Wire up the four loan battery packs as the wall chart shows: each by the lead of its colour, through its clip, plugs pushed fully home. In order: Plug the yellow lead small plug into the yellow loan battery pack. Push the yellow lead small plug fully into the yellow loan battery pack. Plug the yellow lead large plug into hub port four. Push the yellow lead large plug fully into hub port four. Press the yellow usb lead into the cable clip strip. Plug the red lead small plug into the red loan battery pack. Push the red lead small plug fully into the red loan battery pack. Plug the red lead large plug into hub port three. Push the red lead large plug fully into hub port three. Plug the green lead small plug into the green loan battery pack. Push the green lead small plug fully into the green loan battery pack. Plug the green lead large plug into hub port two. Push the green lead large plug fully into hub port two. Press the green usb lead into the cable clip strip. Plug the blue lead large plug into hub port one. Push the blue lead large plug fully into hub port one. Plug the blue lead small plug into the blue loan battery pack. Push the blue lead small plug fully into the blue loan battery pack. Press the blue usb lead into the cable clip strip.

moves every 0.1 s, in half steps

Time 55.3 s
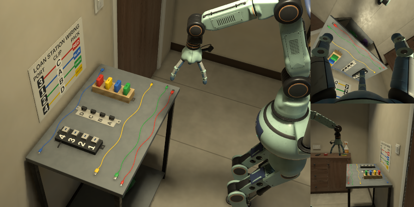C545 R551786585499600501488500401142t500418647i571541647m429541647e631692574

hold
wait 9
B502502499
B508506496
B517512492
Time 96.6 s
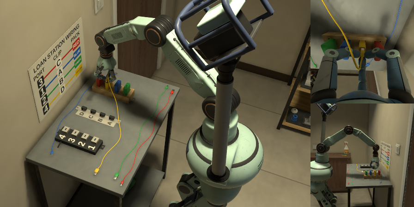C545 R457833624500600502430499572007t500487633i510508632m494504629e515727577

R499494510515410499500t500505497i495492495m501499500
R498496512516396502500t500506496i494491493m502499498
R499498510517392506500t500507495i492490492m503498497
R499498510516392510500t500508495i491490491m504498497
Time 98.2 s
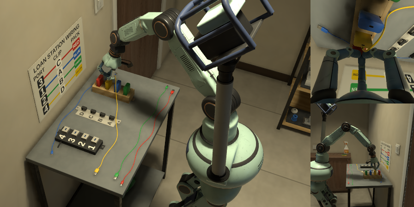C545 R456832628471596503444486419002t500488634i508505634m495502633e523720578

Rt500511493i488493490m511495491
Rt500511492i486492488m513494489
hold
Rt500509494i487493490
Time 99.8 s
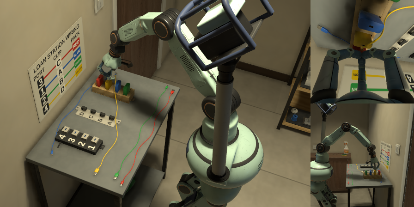C545 R456832628471596503443486419000t500490632i507504633m495502632e523720578

hold
hold
hold
Rm501499499
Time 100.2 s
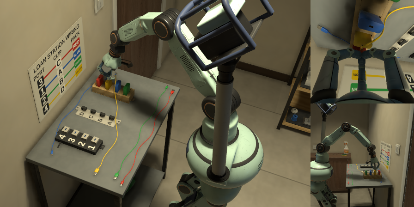C545 R456832628471596503443486419000t500490632i507504633m495502632e523720578

hold
hold
hold
Rt500502499
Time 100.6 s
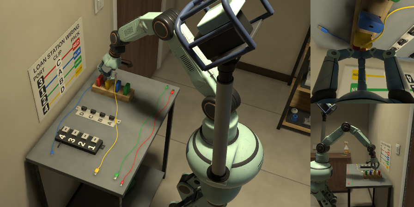C545 R456832628471596503443486419000t500490632i507504632m494502632e523720578

hold
Rt500501499i499499498m501500499
Rt500498500i503501499m497502500
Rt500494500i507504500m492505500
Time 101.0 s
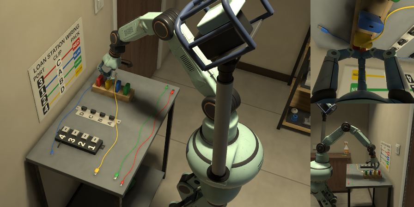C545 R456832628471596503443486419001t500490632i508504632m494502632e523720578

Rt500493501i508505501m490506501
hold
Rt500497500m496503501
Rt500499500
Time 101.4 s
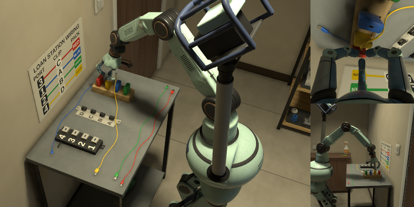C545 R456832628471596503443486419019t500483633i515508633m484508633e523720578

hold
R500500500499504502500
R501500503494516506500t500501500i499500500m501500500
R504498506490528511500
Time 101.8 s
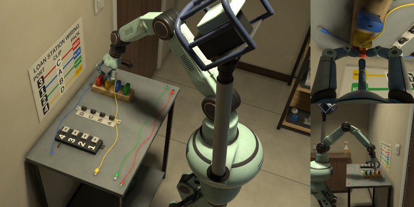C545 R456832628470595503440483422020t500483633i516508633m484508633e524719578

R506498506486538516500
R506500506483542517500
R506500506484544515500
R509502505484540515500
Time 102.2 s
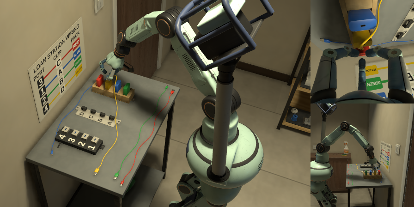C545 R457831629459591503422467447018t500483633i515508633m485508633e526718580

R513504500485534514500
R514504497488524509500
R513504494494512504500
R511506493
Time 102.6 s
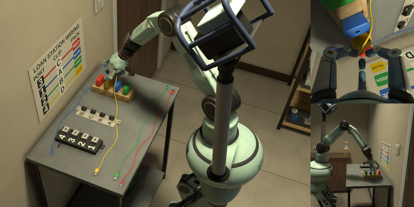C545 R460832629453588504416457465018t500483633i515508633m485508633e528716580

R510506495
R506504496
R503504497
hold
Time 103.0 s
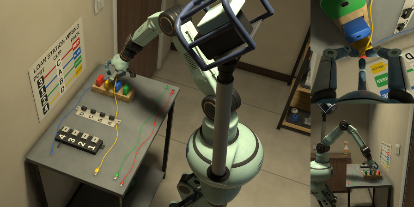C545 R461833628453588504417457465018t500483633i515508633m485508633e529716580

hold
hold
Rt500505500i495497500m504498500
hold
Rt500505500m505498500
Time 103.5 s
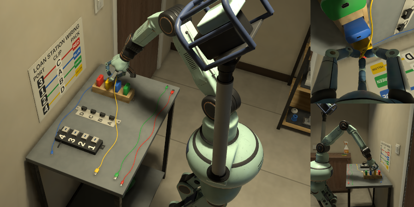C545 R461833628453588504417457465010t500487633i511506633m488507633e529716580

Rt500505500i495497500m505498500
Rt500505500i495497500m504497500
Rt500503500i497499500m500499500
Rt500503498i496498497m504497497
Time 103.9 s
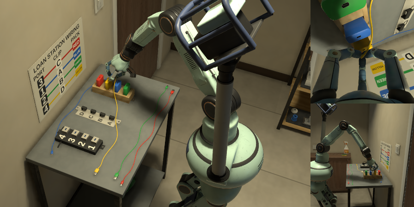C545 R461833628453588504417457465006t500490634i509505634m489506634e529716580

Rt500505496i493496494m508495494
Rt500504497i495496496m507496496
Ri494496496m507496496
Rt500504497m508496495
Ri493496495m508495495
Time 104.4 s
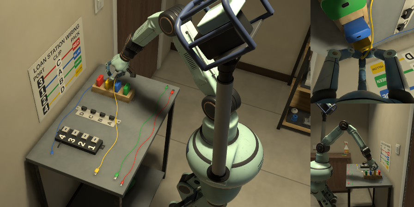C545 R461833628453588504417457465005t500491633i508505634m489506634e529716580

Rt500505497
R499500497499500497500
R496500499498500493500
R494500498498500487500
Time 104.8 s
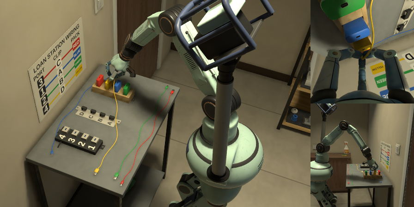C545 R461833628455589503416459466005t500491633i508505633m489506634e528716580

R494498500499500480500
R494498500498500476500
R492498499498500476500
R491498501500500477500
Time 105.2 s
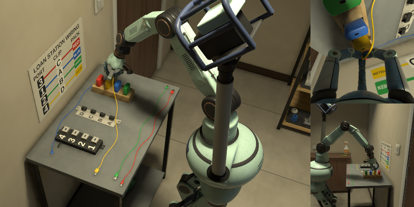C545 R460832627467594502411470466004t500491633i508505633m489506634e525718579

R491500501500500477500
R492500499498500476500
R491502501498500476500
R489502500498500476500
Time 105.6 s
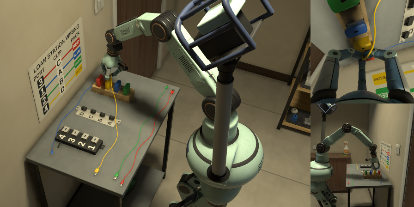C545 R458832628486599501407488466004t500492632i508505633m490505634e520723579

R490504499498500476500
R492504499499500478500
hold
hold
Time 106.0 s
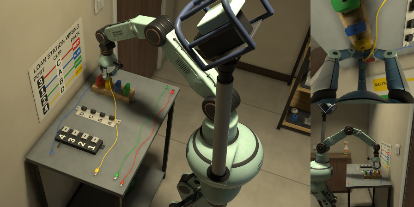C545 R457832628500600500406500467004t500492632i508506633m490505634e516729579

hold
hold
Rt500505497i492494494m510495493
R500502500t500508495i488492491m514493490
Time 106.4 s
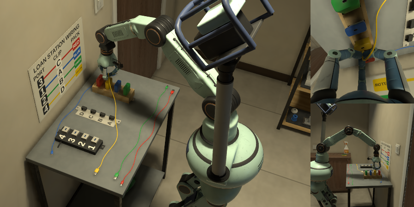C545 R457832628500600500406500467004t500492632i508506633m490505634e516729579

Rt500510493i486491488m516492487
hold
R501498498t500509494
R503496499
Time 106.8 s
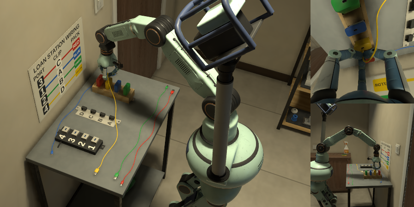C545 R457832628500600500406500467003t500493631i508505633m490504634e516728579

R503494499t500506496i489493492m511494491
R505494498
hold
hold
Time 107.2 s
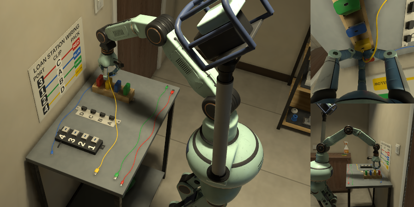C545 R458831627500600500406500466003t500493631i508506633m490504634e516727579

hold
R500500500500532500500
R502500501497564501500
R502500501497574501500i489493491m512494490
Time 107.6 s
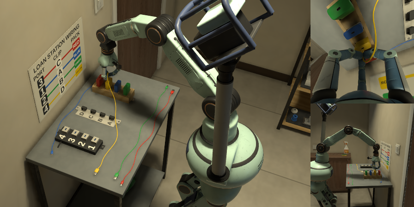C545 R458831627499600500401499489003t500493631i508506633m490504634e517727579

R502500501497576501500t500507495i488492490m513493489
R502500501497578501500t500508495i486491489m515493488
R502500501497576501500t500509494i486491488
R502500501497576501500m515492487
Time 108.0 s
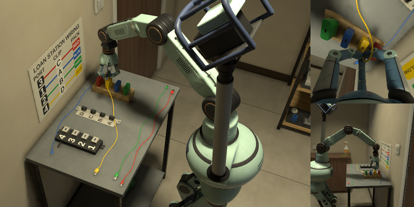C545 R459831627498600498411499546002t500493631i508506633m490504634e517727579

R502500501499576502500
R502500501499576502500
R502500501497578501500
R502500501497578501500
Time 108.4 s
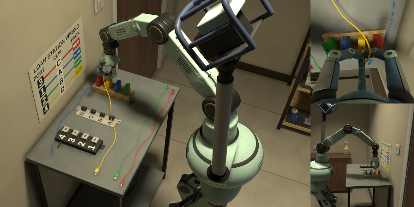C545 R459831628495600499451499587002t500493631i508506633m490504634e518725579

R500500500497572501500
R501500498499544502500
hold
R500500500500502500500t500507495i488492490m513493489
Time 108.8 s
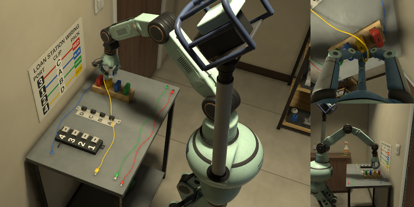C545 R459831627494600500483499599002t500493631i508506633m490504634e519724579

Rt500506496i490493492m511494491
hold
hold
R499500497501506496500
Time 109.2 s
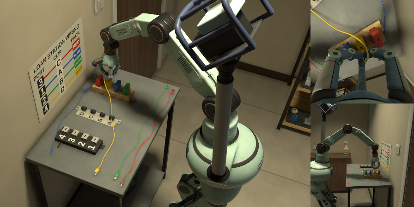C545 R459831628494600500484499599003t500493631i508506633m490504634e519725579

R496502494505510493500
R496504492
R499506496501502498500
hold
